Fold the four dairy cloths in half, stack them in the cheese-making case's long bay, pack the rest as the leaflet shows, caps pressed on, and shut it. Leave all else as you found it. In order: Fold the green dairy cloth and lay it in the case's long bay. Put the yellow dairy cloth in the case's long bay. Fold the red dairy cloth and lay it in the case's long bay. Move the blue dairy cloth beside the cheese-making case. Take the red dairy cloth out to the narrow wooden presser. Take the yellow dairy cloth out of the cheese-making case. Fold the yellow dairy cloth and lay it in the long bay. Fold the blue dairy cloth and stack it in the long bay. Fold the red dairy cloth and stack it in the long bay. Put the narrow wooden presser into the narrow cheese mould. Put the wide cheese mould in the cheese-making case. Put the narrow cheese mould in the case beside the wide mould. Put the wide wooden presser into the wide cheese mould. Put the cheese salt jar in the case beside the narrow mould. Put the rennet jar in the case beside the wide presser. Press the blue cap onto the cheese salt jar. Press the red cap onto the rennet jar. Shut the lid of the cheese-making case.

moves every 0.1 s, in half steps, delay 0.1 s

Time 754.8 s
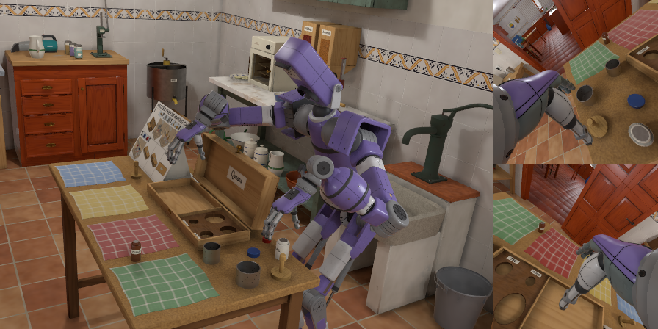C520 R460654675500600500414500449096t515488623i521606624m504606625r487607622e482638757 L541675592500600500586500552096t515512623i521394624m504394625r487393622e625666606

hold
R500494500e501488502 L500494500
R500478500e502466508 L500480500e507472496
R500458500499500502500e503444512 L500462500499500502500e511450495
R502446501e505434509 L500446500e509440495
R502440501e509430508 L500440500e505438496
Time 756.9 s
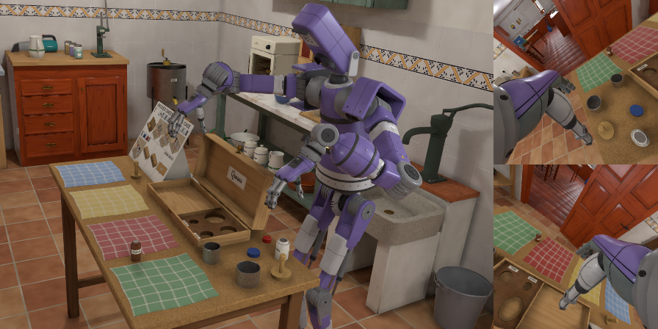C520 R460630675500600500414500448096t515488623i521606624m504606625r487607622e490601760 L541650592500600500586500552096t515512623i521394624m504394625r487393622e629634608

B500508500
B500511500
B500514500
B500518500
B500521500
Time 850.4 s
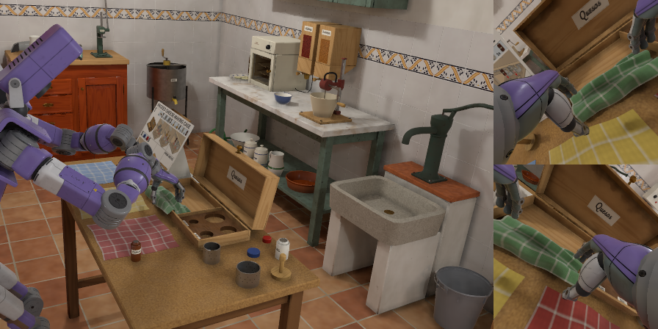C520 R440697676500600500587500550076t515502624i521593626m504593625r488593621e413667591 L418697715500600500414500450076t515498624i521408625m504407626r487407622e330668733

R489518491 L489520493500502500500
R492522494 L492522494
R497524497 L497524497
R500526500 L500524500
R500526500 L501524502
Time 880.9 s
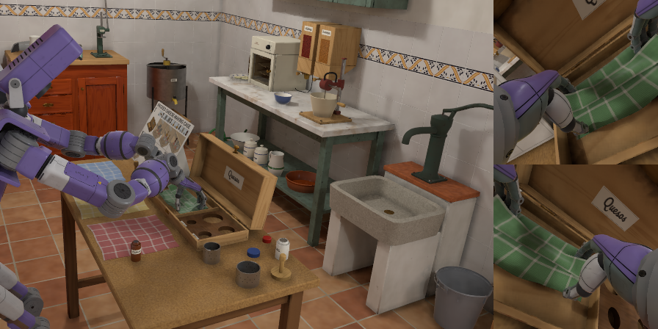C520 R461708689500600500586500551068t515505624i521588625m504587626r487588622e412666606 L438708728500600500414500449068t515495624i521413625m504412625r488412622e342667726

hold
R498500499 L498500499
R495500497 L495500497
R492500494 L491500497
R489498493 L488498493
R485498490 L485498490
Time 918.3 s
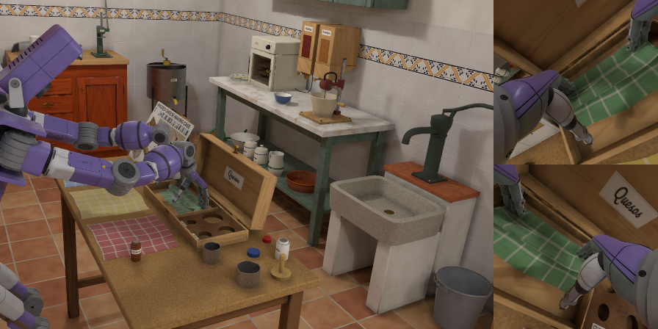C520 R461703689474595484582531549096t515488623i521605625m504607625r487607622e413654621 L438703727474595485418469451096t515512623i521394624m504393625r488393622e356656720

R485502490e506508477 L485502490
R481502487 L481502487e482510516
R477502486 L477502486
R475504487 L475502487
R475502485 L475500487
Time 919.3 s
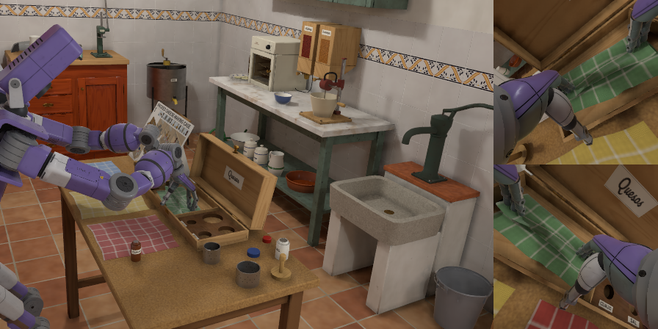C520 R450704682474595484582530549096t515488623i521605625m504607625r487607622e414662609 L427704720474595485418470451096t516512623i521394624m504393625r488393622e346663726

R488502493 L487500491
R492500494 L490502495
R495500497
hold
hold
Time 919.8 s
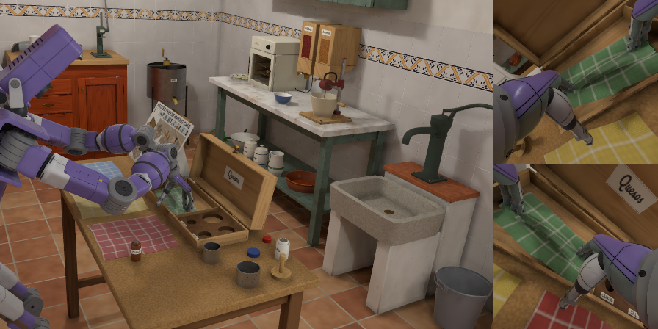C520 R447704680474595484582531549096t515488623i521605625m504606625r487607622e414663606 L424704718474595485418470451096t515512623i521394624m504393625r488393622e343664727

hold
hold
hold
hold
hold
hold
hold
hold
Rm501500500
hold
hold
hold
hold
hold
hold
hold
Rm499500500
hold
hold
hold
hold
hold
Rm500501501
hold
hold
hold
Rm500500499
hold
hold
hold
hold
hold
hold
hold
Rm501501500
hold
hold
hold
hold
hold
Rm499500500
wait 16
Rm501500501
hold
hold
hold
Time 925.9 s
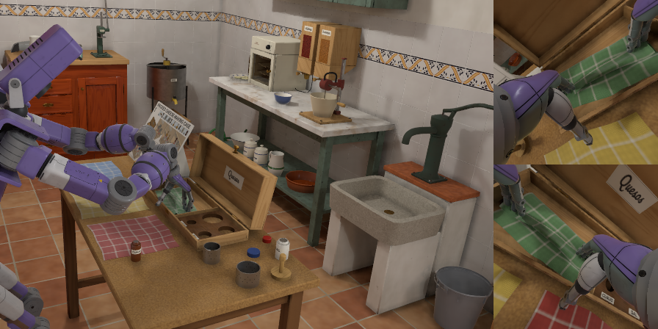C520 R446704680474595484582531549096t515488623i521605625m504606626r487607622e414663606 L424704718474595485418469451096t515512623i521394624m504393625r488393622e343664727

Rm500500499
hold
hold
hold
hold
Rm499500500
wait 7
Rm500500501 L498500499
L494500495
L489500493
L485500492
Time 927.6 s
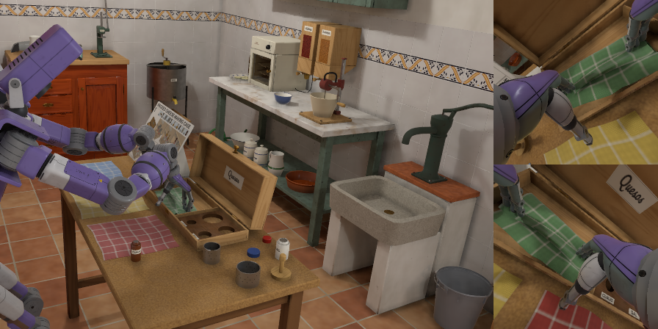C520 R446704681474595484582531549096t515488623i521605625m504606626r487607622e414663606 L423704718474595485418470451096t516512623i521394624m504393625r488393622e343665727

Rm501500500 L485500490
L485502490
L485500492
Rm500500499 L485500492
L489500493
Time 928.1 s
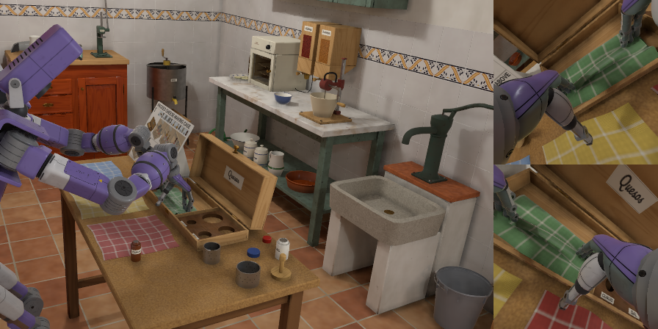C520 R446704680474595484582531549096t515488623i521605625m505606626r487607622e414663606 L419704715474595485418470451096t515512623i521394624m504393625r488393622e340666728

L494500495
L498500499
hold
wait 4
R502490501t500506502i500498501m499497501r500498500 L502490501t499494501i500505501m500502500r500501500
R506480505t500512502i500492501m500492501r500493500 L507480504t499488501i500511501m500508500r500507500
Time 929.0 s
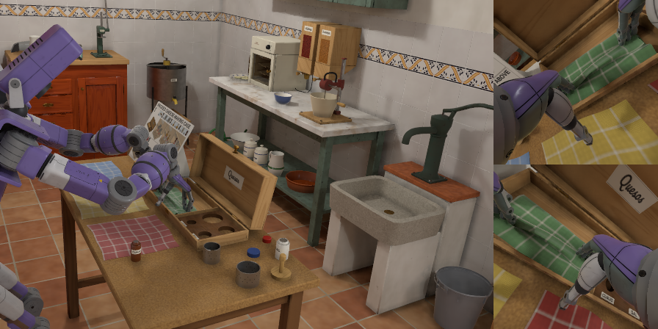C520 R446704680474595484582531549096t515488623i521605625m504606625r487607622e414663606 L418704714474595485418469451096t515512623i521394624m504393625r488393622e339667729

R515476508501500498500t500515501i500488500m500487500r500489500 L520476513501500498500t500485501i500515501m500512500r500511500
R522480512503500495500i500488500m500489500r500489500 L533480521505500494500t500494500m500512500r500511500
R530488518506500492500t500498500i500501500m500501500r500494500 L546488528506500492500t500495500m500505500r500510500
R536496523505500490500t500509500i500495500m500496500r500494500 L553496532505500490500m500505500r500504500
R538502522505500490500t500502500i500498500m500497500r500499500 L556502533507500489500t500494500i500502500m500501500r500503500
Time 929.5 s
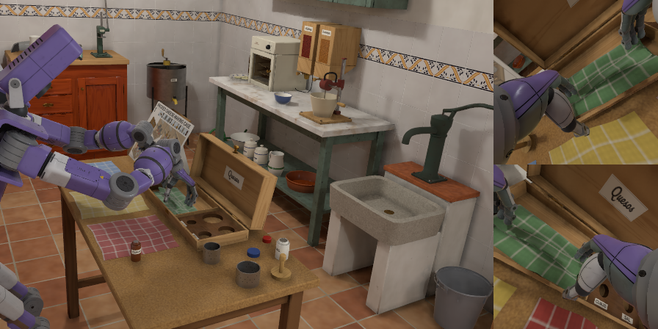C520 R451699683477596486583527549076t515502625i521592626m504594626r487594622e415660609 L425699719477596487417473451076t515499624i521410625m504406625r488406622e343663728

R538504524509500487500t500501499i500497499r500497500 L553504532509500487500t500490500i500505500m500503500e522482491
R540508523511500482500t500500499i500499500 L550508529509500483500t500499500i500501500m500501500
R538510522513500480500t500513499i500492500m500496499 L546510528512500478500t500503500i500499500m500502500
R533512519511500480500t500500499i500499500m500498500 L538514524513500480500i500497500
R528510519511500482500t500497500i500502500m500499500 L533512521511500482500
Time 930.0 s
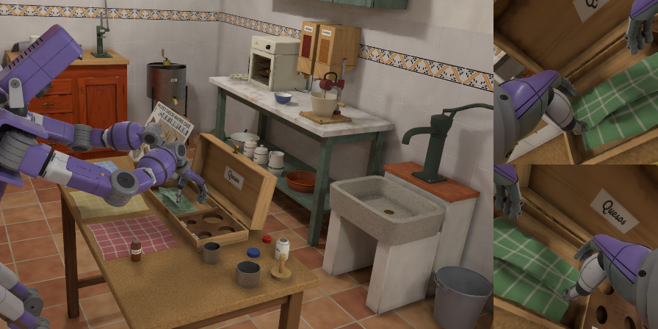C520 R462701690489599494585512551067t515507624i521588626m504591625r487591622e414659612 L439701727489599494415488449068t515493624i521412625m504409625r488409622e348660725

R521510515509500487500t500492500 L525508515507500488500
R515508508506500492500 L515506510505500490500
L507502504
hold
hold
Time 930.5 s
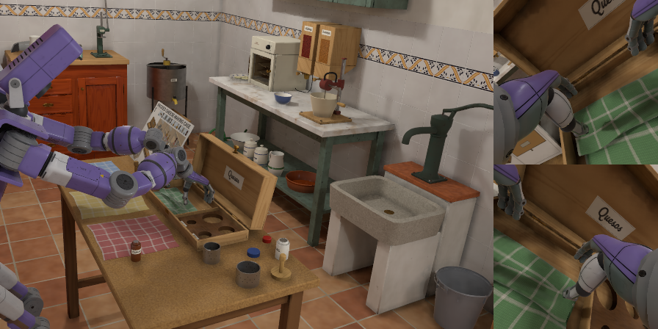C520 R467703693500600500586500551070t515504624i521590626m504589625r487590622e413661613 L445703731500600500414500449071t515496624i521410625m504410625r488409622e349662724

hold
R500504500t500505500i500496500m500495500r500496500 L500506500t500495500i500505500m500505500r500504500
R500510500 L501512502
R498518499i500495500r500496500 L502520501t500499500i500501500m500501500r500505500
R498524499t500508500i500497500r500497500e499504496 L502524501t500491500i500504500m500502500
R499526498t500501500i500499500 L502526499t500499500i500501500
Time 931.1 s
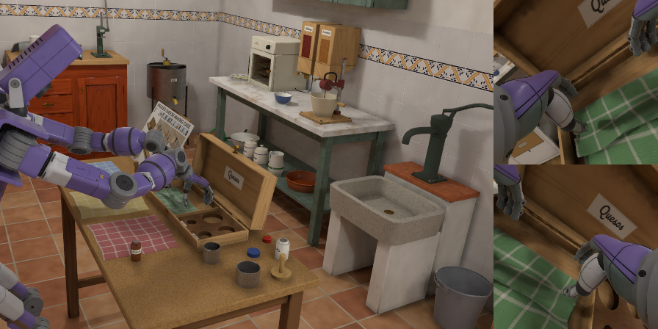C520 R467705693500600500586500551062t515508624i521586626m504585625r487587622e413662613 L445705731500600501414500449063t515492624i521414625m504414625r488413622e349662723

R499524498 L502524499t500493500i500505500m500503500
R498520501 L500518500t500503500i500499500m500501500
R498512501 L501510502i500499500
L501510502
Rt501497501 L501510502500498500500t501503500
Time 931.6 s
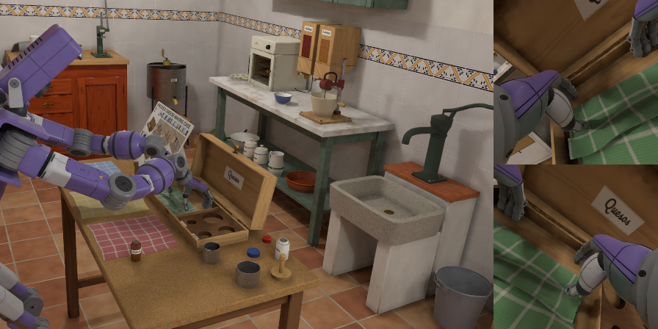C520 R467709693500600500586500551059t514511624i521585626m504585625r487585622e412663613 L446709731500600500414500449058t514489624i521416625m504416625r488415622e349664722

hold
hold
Rt502496500
Rt501501500i500497500m500497500r500498500 Lt501498500i500503500m500503500r500503500
Rt501503500i500495500m500495500r500495500 Lt501495500i500505500m500505500r500505500
Rt501504500m500495500 Lr500505500
